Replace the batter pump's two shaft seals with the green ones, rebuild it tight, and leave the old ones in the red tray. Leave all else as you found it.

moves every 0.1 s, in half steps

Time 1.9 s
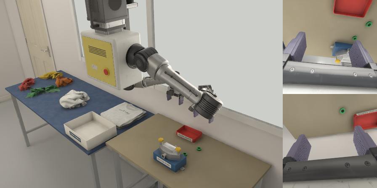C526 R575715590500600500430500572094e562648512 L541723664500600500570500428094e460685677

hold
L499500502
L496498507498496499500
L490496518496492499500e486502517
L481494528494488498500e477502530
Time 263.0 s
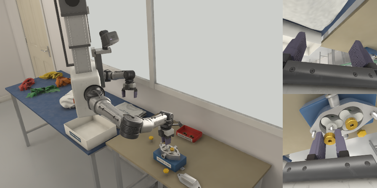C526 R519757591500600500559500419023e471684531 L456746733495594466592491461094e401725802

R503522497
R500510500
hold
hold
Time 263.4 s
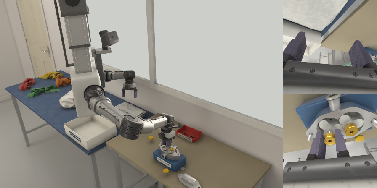C526 R520760590500600500563500423023e471685531 L456746733495594466592491461094e401725802

hold
R500502500500498500500
R502506501
R502510501
R500512500
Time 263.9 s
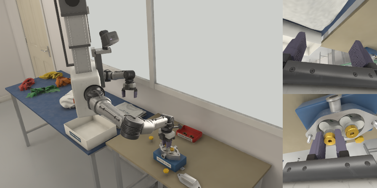C526 R520762591500600500564500423023e472685532 L456746733495594466592491461094e401725802

R498512499
R500510500
R500510500
R500500500
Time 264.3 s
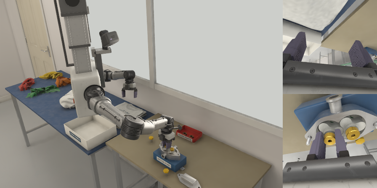C526 R520763591500600500564500423023e472686532 L456746733495594466592491461094e401725802

hold
hold
hold
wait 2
R500500500500550500500
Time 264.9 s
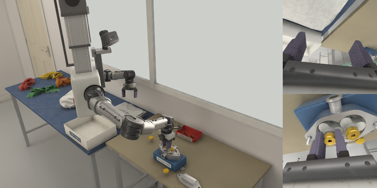C526 R520763591500600500562500422023e472686532 L456746733495594466592491461094e401725802

R500502500500600500500
R500502500500624500500
R500502500500624500500e500502500
R500502500500624500500
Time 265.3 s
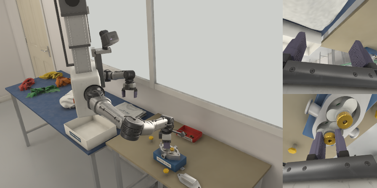C526 R520763590500600500481500402023e472687532 L456746733495594466592491461094e401725802

R500502500500624500500
R500502500500624500500
R500502500500626500500e500502500
R500502500500626500500
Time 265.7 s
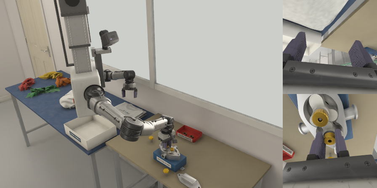C526 R520763590500600500418500443023e471688531 L456746733495594466592491461094e400725802

R500502500500626500500
R500502500500624500500e502500501
R500502500500624500500
R500502500500626500500
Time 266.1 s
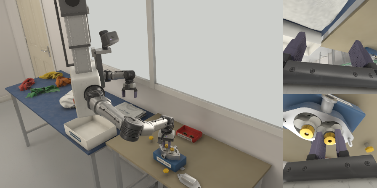C526 R520763590500600500404500527023e471688531 L456746733495594466592491461094e401725802

R500502500500626500500
R500502500500626500500
R500502500500624500500e502500501
R500502500500624500500
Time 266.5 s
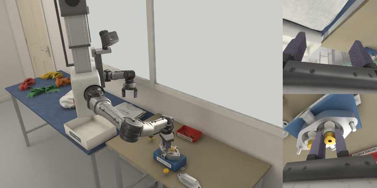C526 R519763590500600500470500596023e471689531 L456746733495594466592491461094e401725802

R500502500500626500500
R500502500500626500500
R500502500500626500500e502500501
R500502500500626500500
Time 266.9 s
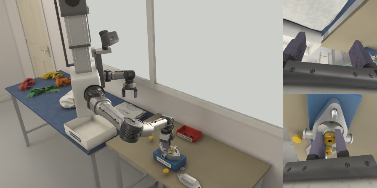C526 R520763591500600500556500583023e471689531 L456746733495594466592491461094e401725802

R500502500500626500500
R500502500500624500500
R500502500500624500500
R500502500500626500500e502500501
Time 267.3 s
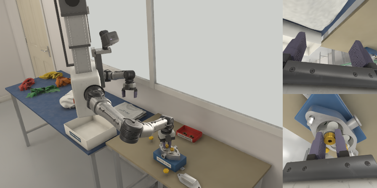C526 R520763591500600500600500510023e470690531 L456746733495594466592491461094e401725802

R500502500500618500510
R500502500500576500506
hold
hold
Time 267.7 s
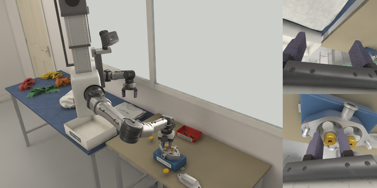C526 R520764591500600500594500465030e471690531 L456746733495594466592491461094e401725802

R500500500500500500500
hold
R500500500
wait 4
R500500500500450500500
R500500500500402500500
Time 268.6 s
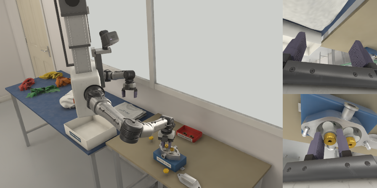C526 R520763591500600500595500467029e471690531 L456746733495594466592491461094e401725802

R500500500500376500500e503496503
R500500500500374500500
R500500500500374500500
R500500500500376500500e503496503
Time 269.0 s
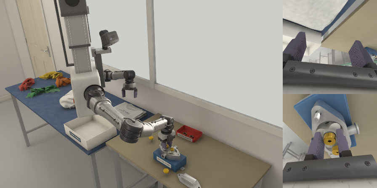C526 R520764591500600500580500560029e471690531 L456746733495594466592491461094e400725802

R500500500500374500500
R501498498500374500500
R498500499500374500500
R500500500500376500500e503496503
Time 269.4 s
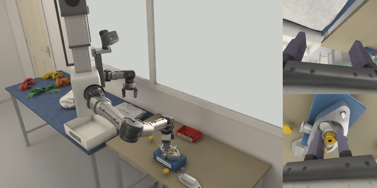C526 R520763590500600500504500600029e471689531 L456746733495594466592491461094e400725802

R500500500500374500500
R502500501500374500500
R500500500500374500500e501492498
R500500500500374500500
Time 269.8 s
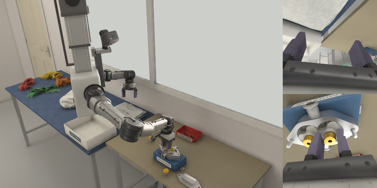C526 R520764590500600500425500566029e471688531 L456746733495594466592491461094e400725802

R500498500500374500500
R500498500498376499500
R500500500498376499500
R500500500500374500500e503496503
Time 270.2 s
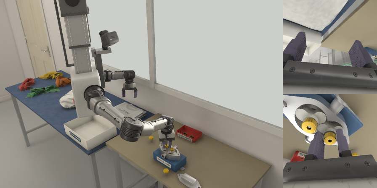C526 R520763590500600500401500484029e471688531 L456746733495594466592491461094e401725802

R500500500500374500500
R500500500500374500500
R498500499500374500500e503496503
R500500500500382500483
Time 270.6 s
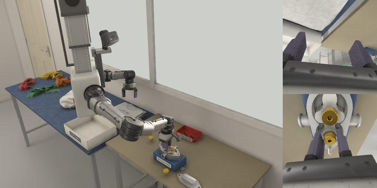C526 R519763590500600500451500413029e472687531 L456746733495594466592491461094e400725802

R502498501500424500500
R500500500500470500500
hold
hold
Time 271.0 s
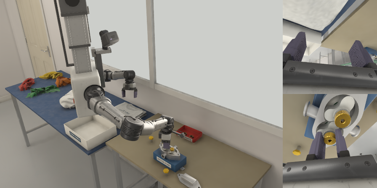C526 R520763590500600500483500401024e472687532 L456746733495594466592491461094e401725802

hold
hold
hold
R500500500500544500500
R500502500500590500500
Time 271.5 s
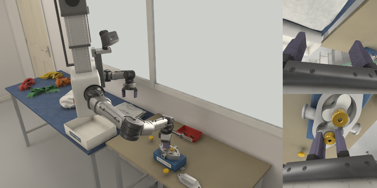C526 R520763590500600500473500404024e472687531 L456746733495594466592491461094e401725802

R500502500500614500500e502500501
R500500500500616500500
R500500500500616500500
R500502500500616500500
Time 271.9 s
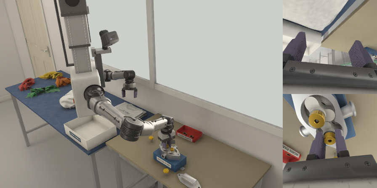C526 R520763590500600500407500463024e471687531 L456746733495594466592491461094e400725802

R500502500500614500500e502502501
R500502500500614500500
R500502500500614500500
R500500500500616500500
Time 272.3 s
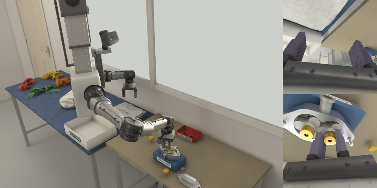C526 R520763590500600500405500532024e471688531 L456746733495594466592491461094e401725802

R500502500500616500500e502500501
R500502500500616500500
R500502500500616500500
R500502500500616500500
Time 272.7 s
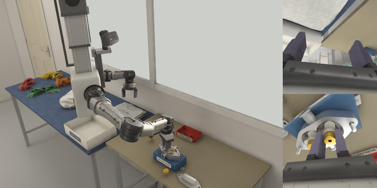C526 R520763590500600500469500595024e471689531 L456746733495594466592491461094e401725802

R500502500500614500500e500500500
R500500500500614500500
R500502500500616500500
R500502500500616500500
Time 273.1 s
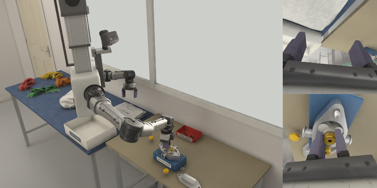C526 R520763591500600500548500588024e471689531 L456746733495594466592491461094e400725802

R500500500500616500500e502500501
R501500498500616500500
R501500498500616500500
R501500498500614500500
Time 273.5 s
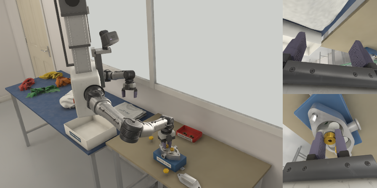C526 R520763591500600500597500525024e471690531 L456746733495594466592491461094e401725802

R500502500500614500500
R500502500500608500510e502500501
R500500500500570500506
R500500500500528500500
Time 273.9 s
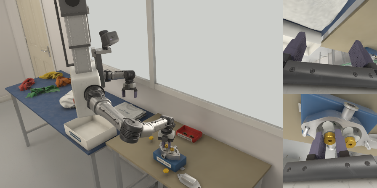C526 R520763591500600500594500467024e471690531 L456746733495594466592491461094e401725802

hold
hold
R500500500
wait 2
R500500500500452500500
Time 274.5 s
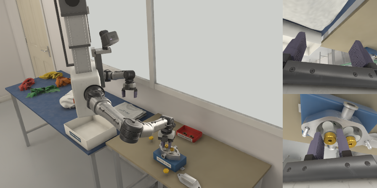C526 R520763590500600500594500465030e471690531 L456746733495594466592491461094e401725802

R500500500500402500500
R500500500500376500500
R500500500500374500500e503496503
R500500500500374500500
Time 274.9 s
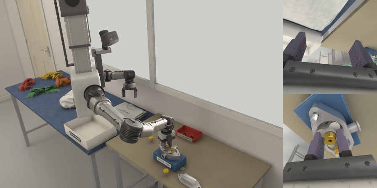C526 R520763590500600500587500550030e471690531 L456746733495594466592491461094e401725802

R500500500500374500500
R500500500500374500500e503496503
R500500500500374500500
R501500498500374500500
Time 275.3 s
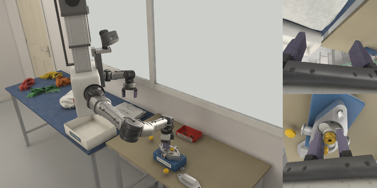C526 R520763590500600500515500599030e471689531 L456746733495594466592491461094e400724802

R500502500500376500500
R500500500500376500500e501490498
R500500500500374500500
R500498500500374500500
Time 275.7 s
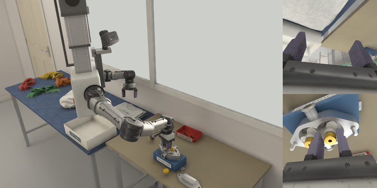C526 R520763590500600500442500581030e471688531 L456746733495594466592491461094e401725802

R500500500500374500500
R500502500500374500500
R500500500500374500500e505496504
R500500500500374500500
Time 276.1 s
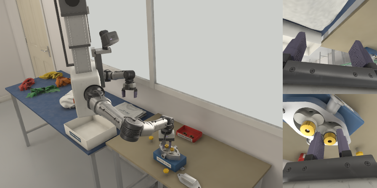C526 R520763590500600500400500495030e471688531 L456746733495594466592491461094e401725802

R500498500500374500500
R500500500500374500500e503496503
R500500500500374500500
R500500500500374500500
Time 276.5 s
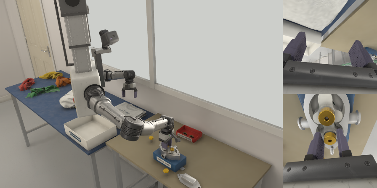C526 R520763590500600500441500419030e472687532 L456746733495594466592491461094e400724802

R500500500500384500483
R500500500501424498500
hold
R500500500500494500500
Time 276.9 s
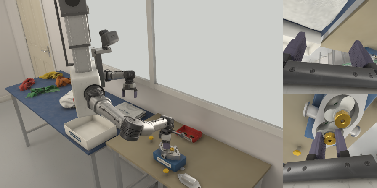C526 R520763590500600500482500402024e471687531 L456746733495594466592491461094e400725802

hold
hold
R500500500500546500500e503496503
R500500500500592500500
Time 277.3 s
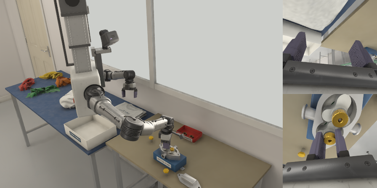C526 R520763590500600500463500407024e472687532 L456746733495594466592491461094e400724802

R500500500500614500500
R500500500500614500500
R500500500500616500500e502502501
R500500500500616500500
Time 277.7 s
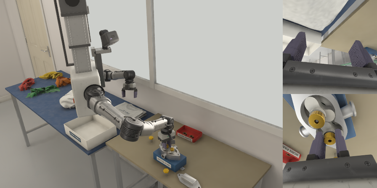C526 R520763590500600500407500463024e471688531 L456746733495594466592491461094e400725802

R500500500500616500500
R500500500500614500500e502500501
R500500500500614500500
R500500500500616500500
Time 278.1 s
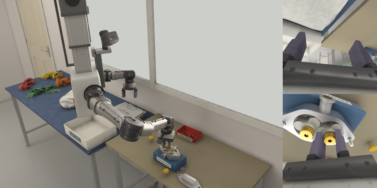C526 R520763590500600500409500542024e471688531 L456746733495594466592491461094e401725802

R500500500500616500500
R500500500500616500500
R500500500500614500500e502500501
R500500500500614500500
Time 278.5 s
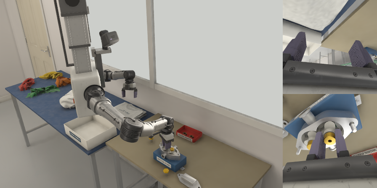C526 R520763590500600500459500591024e471689531 L456746733495594466592491461094e401725802

R500500500500616500500
R500500500500616500500
R500500500500616500500e502500501
R500500500500614500500
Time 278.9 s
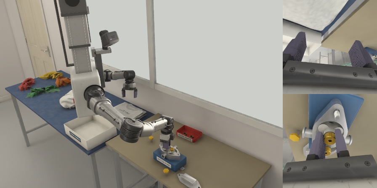C526 R520764591500600500548500588024e471689531 L456746733495594466592491461094e401725802

R501500498500614500500
R501500498500616500500
R501500498500616500500e498500499
R501500498500616500500
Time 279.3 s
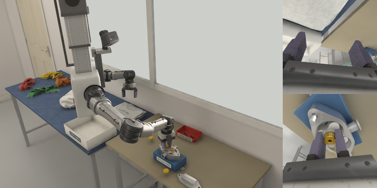C526 R520764591500600500597500525024e471690531 L456746733495594466592491461094e401725802

R500500500500616500500
R500500500500608500510
R500500500500570500506
hold
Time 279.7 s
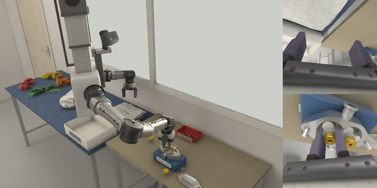C526 R520764591500600500594500466024e470691531 L456746733495594466592491461094e401725802

hold
hold
hold
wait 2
R500500500500456500500e503490500
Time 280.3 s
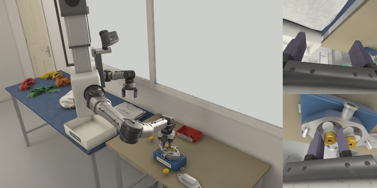C526 R520764591500600500594500467030e470691531 L456746733495594466592491461094e401725802

R500500500500410500500
R500500500500386500500
R500500500500386500500
R500500500500384500500
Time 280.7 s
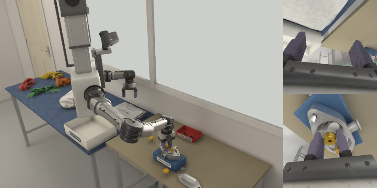C526 R520764591500600500590500543030e471690531 L456746733495594466592491461094e401725802

R501500498500384500500e502494501
R500500500500386500500
R500500500500386500500
R500502500500384500500
